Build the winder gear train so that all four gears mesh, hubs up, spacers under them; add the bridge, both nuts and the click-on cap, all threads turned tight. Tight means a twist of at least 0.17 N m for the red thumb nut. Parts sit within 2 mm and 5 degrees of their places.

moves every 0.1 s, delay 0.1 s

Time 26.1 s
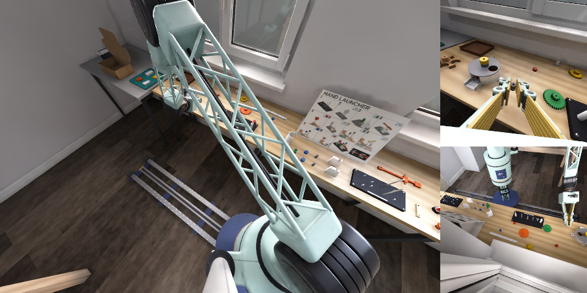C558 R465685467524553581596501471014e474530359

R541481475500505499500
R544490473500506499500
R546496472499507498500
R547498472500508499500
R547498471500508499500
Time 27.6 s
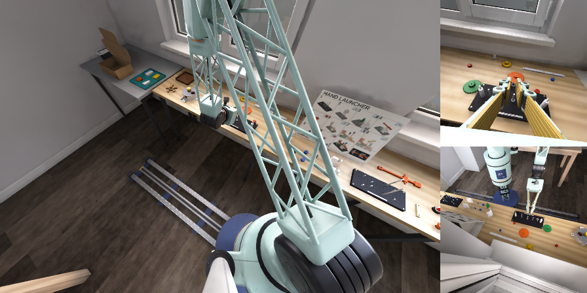C558 R536673423544554572585501448014e500510360

R525508485499504498500
R514512492
R505511497500502499500
R500506499
R500502500500501500500
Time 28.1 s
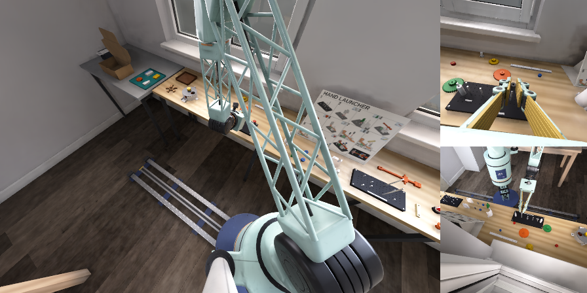C558 R545677417547553570583500444014e502515364

hold
hold
hold
hold
hold
R500501500
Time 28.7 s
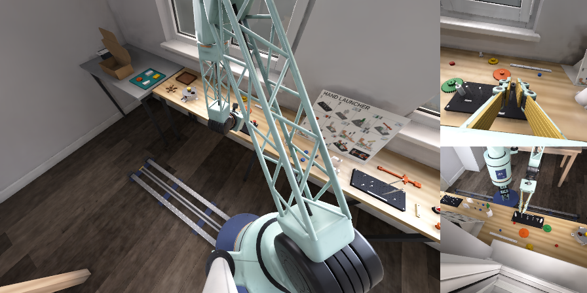C558 R544678417548553570583500444014e502514364

R500503500
R500505500
R500506500
R500506500
R500505500
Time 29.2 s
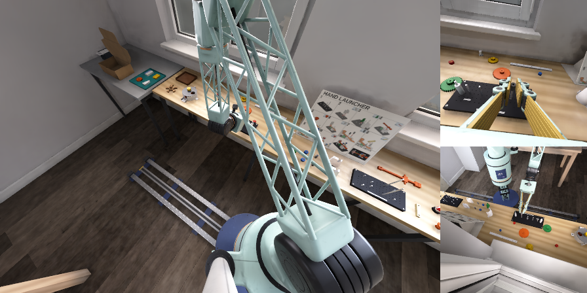C558 R544680417548553570583500444014e501517366

R500504500
hold
hold
hold
R500508500
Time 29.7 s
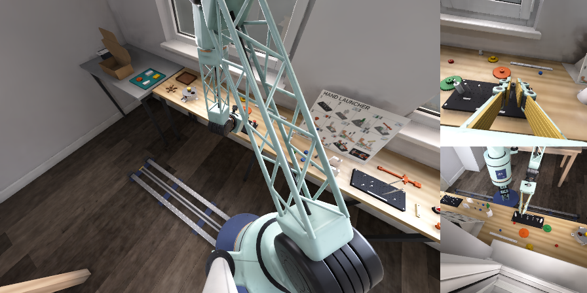C558 R544681417548553570583500444014e501518366

R500516500
R500523500
R500524499
R500523500
R500519500
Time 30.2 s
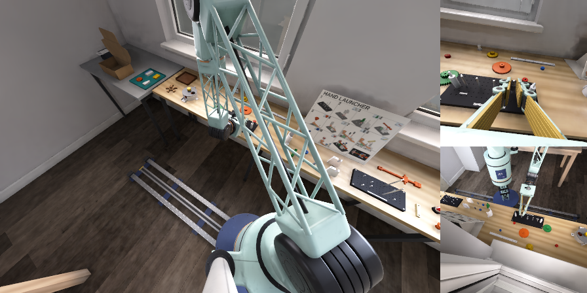C558 R544692417548553570583500444015e498530372

R500513500
R500508500
hold
hold
R500501500499500500511
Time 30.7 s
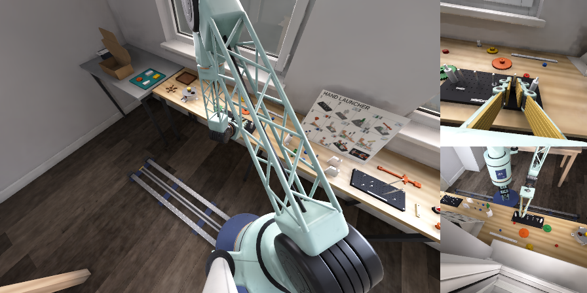C558 R544695417548553570583500444014e497534374

hold
hold
R500500500
hold
hold
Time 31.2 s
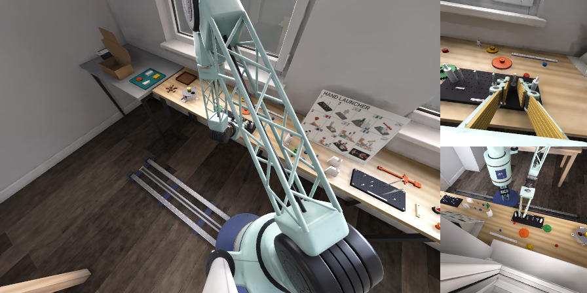C558 R544696417548554570583500444026e497533374

hold
R500491500
R500480500
R500464501
R500455505
R501458519
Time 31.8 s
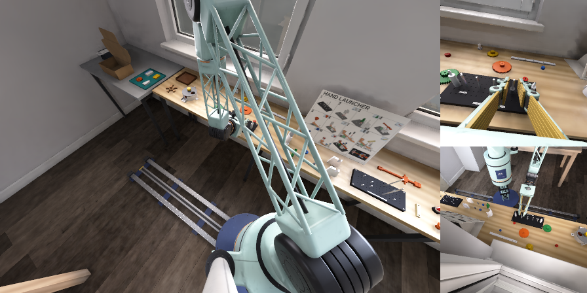C558 R544685418547554570583500444026e501519367

R501470535500500500523
R502489548
R502501553
R501510556
R501512556
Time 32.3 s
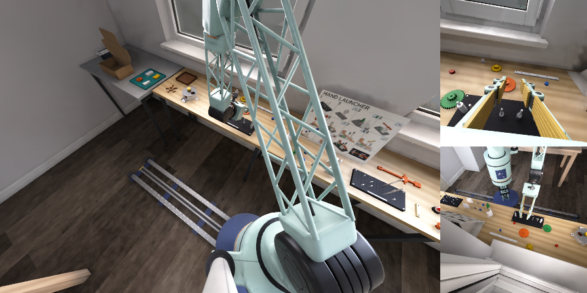C558 R545676439548554569582499443048e510514367

R501513555
R501514555
R501513555
R501513552
R503515543
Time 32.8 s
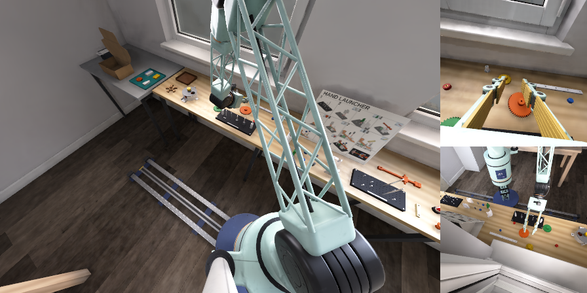C558 R546683468549554568582498442049e516526377

R503515533
R503513520
R503510510
R502506503
hold
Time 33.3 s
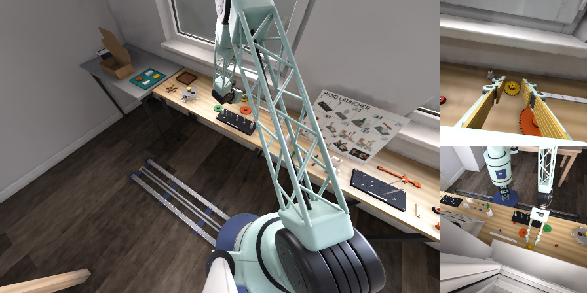C558 R547689481548554569582499443049e518533381

hold
hold
hold
R502505503
R504509506
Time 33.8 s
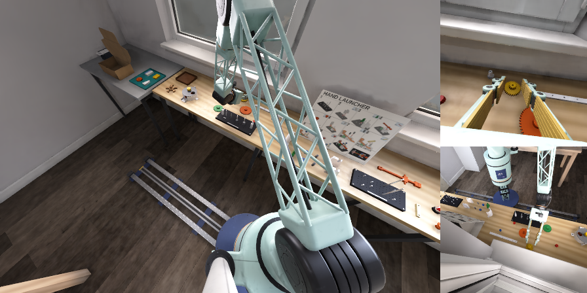C558 R547689481547554570583500444049e519534382

R506514509
R506514510
R506514510
R506511508
R504507505
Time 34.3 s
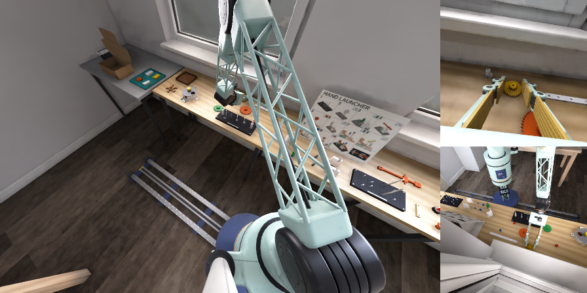C558 R550696486548554570583499444049e521541386

R502506503
R501503501
hold
hold
hold
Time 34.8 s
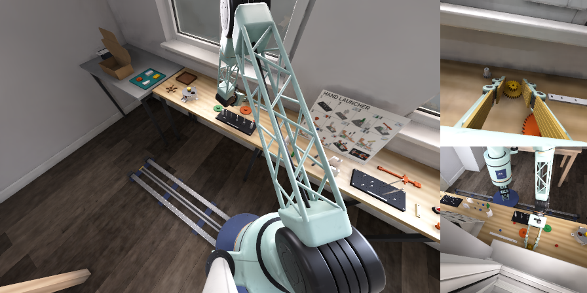C558 R551698487547554570583500444049e521543386

R500500500500500500460
R500500500500500500460
R500500500500500500460
R500500500500500500460
R500500500500500500467
hold
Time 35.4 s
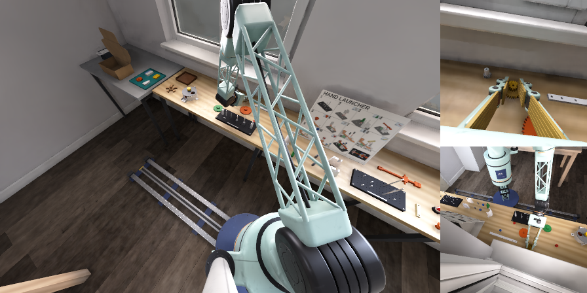C558 R551698487547554570583500444027e521543386

hold
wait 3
R499492499
R497483495
R490478480
R483480465
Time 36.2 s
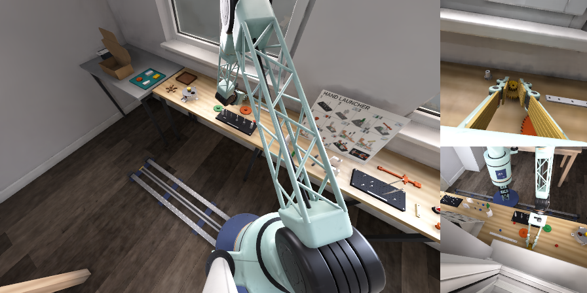C558 R549693483547554570583500445027e520537383

R477482456
R475484453
R475486452
R475486452
R475486453
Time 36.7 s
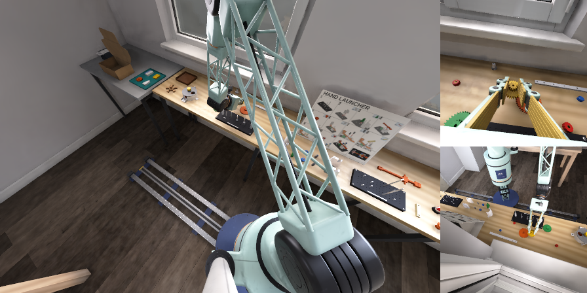C558 R537684459546553571584501445027e508524373

R476485453
R476486454
R478488457
R482494465
R487500474
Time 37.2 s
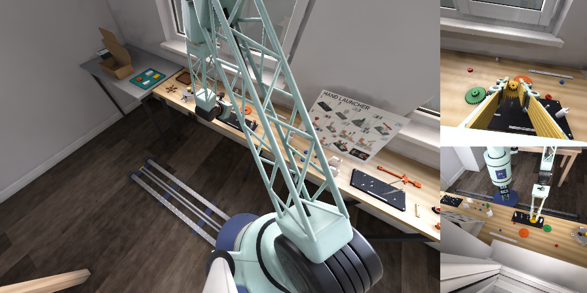C558 R525677436546553571583501445027e494515361

R492507486
R497510494
hold
R499502500
hold
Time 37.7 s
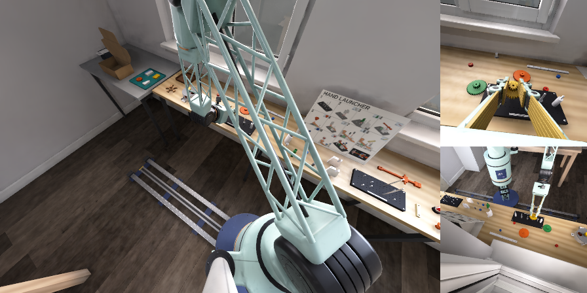C558 R523680432548553570583500444027e490517361

hold
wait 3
R500501500
hold
R500502500
R500504500
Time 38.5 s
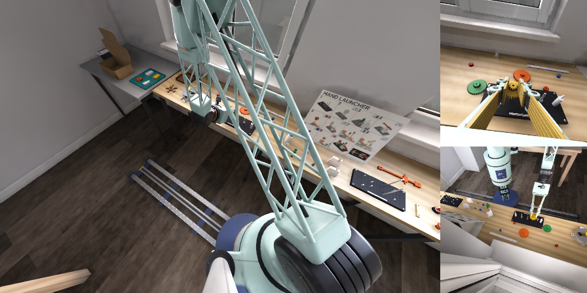C558 R523680432547554570583500444027e490518361

R500505500
R500506500
R500504500
hold
R500500500
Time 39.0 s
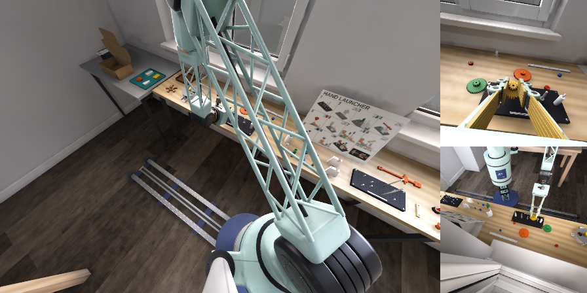C558 R523683432547553570583500444027e489520362

hold
hold
R500506500
R500513500
R500520500
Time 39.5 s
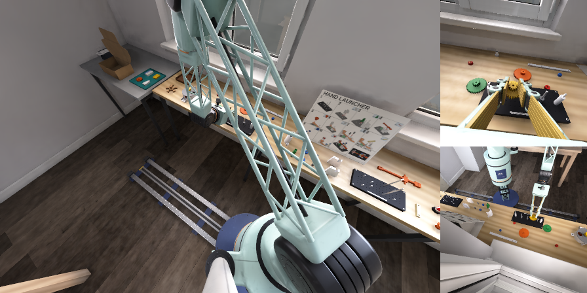C558 R523684432547554570583500444027e489522363

R500521500
R500519500
R500515499
R500510500
R500506500
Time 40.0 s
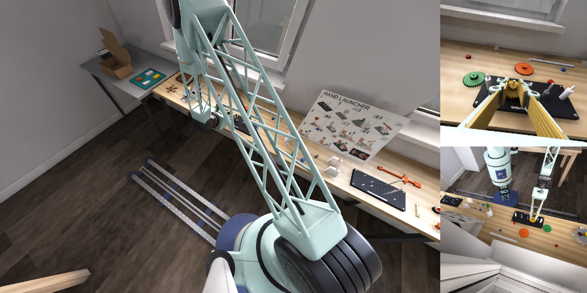C558 R523694432548553570583500444027e486531367

R500502500
R500501500
hold
hold
R500501500500500501510
hold
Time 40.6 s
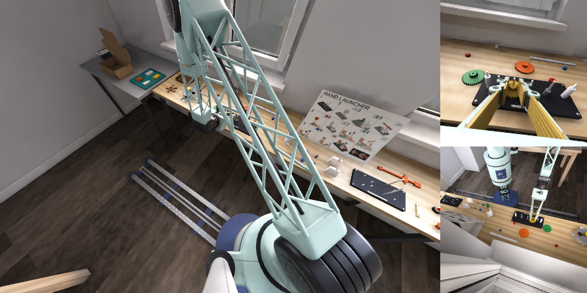C558 R523694432547553570583500444027e486531367

R500501500500500500500
hold
hold
hold
R500493500
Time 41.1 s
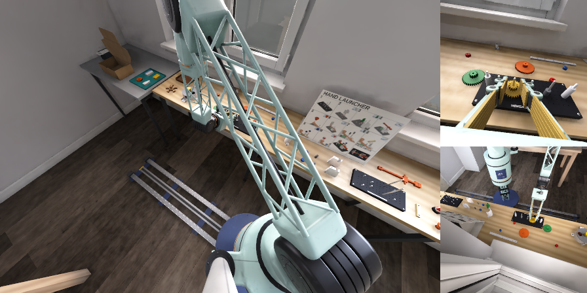C558 R523695432547553570583500444037e486532367

R500484500
R500469500
R499459501
R491458505
R481465511499501500503
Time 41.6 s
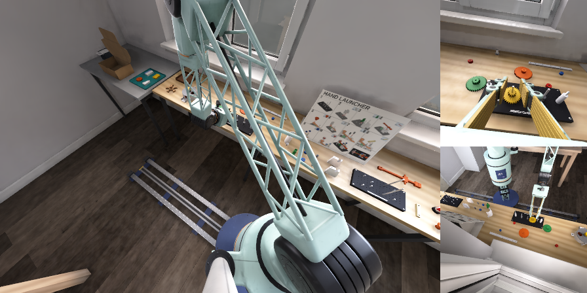C558 R522681433547554570583500444037e490516360

R469482519499502500500
R461496523
R456507525500502500500
R457511525
R464518525500501501500
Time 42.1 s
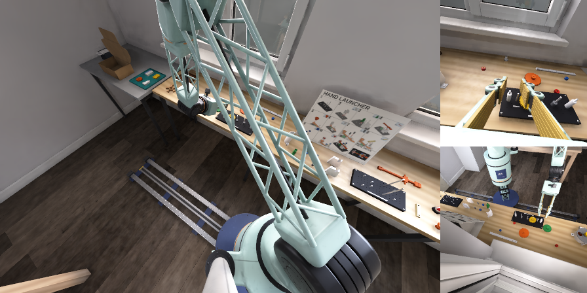C558 R504675443549555567581499441040e481518356

R473523525
R486525520
R497524515
R503517510501498501500
R504511506
